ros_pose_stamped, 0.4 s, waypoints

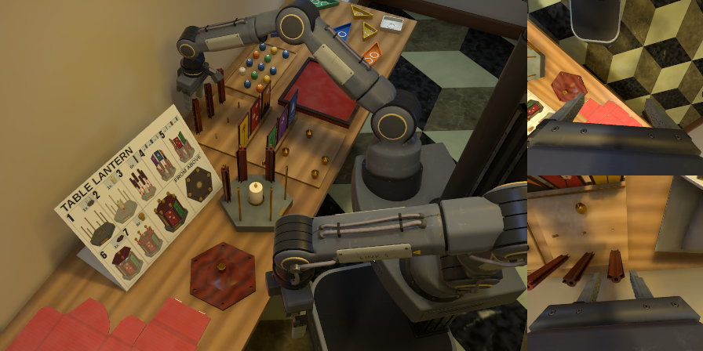R 551 -550 952, 8 -6 -99, 61 79 0, 52. L 435 221 1124, 0 0 -100, 0 100 0, 110. Base. Camera 556 573 1987, -12 -60 -79, -98 20 0
right_pose: {position: {x: 0.5515, y: -0.5504, z: 0.9519}, orientation: {x: 0.321, y: 0.946, z: -0.015, w: 0.049}}
right_gripper: {position: 0.0522}
left_pose: {position: {x: 0.4350, y: 0.2213, z: 1.1238}, orientation: {x: 0.000, y: -1.000, z: 0.000, w: 0.001}}
left_gripper: {position: 0.1100}
base: {forward: 0.0000, left: 0.0000, turn_left: 0.000}

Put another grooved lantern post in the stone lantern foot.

right_pose: {position: {x: 0.5520, y: -0.5506, z: 0.9213}, orientation: {x: 0.321, y: 0.946, z: -0.015, w: 0.048}}
right_gripper: {position: 0.0122}
left_pose: {position: {x: 0.4348, y: 0.2213, z: 1.1239}, orientation: {x: 0.000, y: -1.000, z: 0.000, w: 0.001}}
base: {forward: 0.0000, left: 0.0001, turn_left: 0.001}
